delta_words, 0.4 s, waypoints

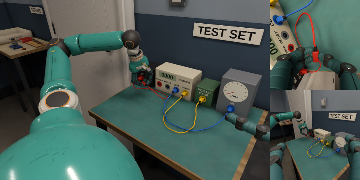R 245 229 287, -23 7 97, 97 -3 23, 126, tips 0 -75 146, 12 74 147, -12 74 147. L 22 414 766, 20 94 27, -84 31 -46, 8, tips 0 15 145, 12 -11 146, -12 -10 146. Base. Camera 514, -2 51 86, 100 5 0

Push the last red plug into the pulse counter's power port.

R right 0 L right 22 down 6 away 20 cw 31 tipleft 9 close 8t500488495i500509496m500510496
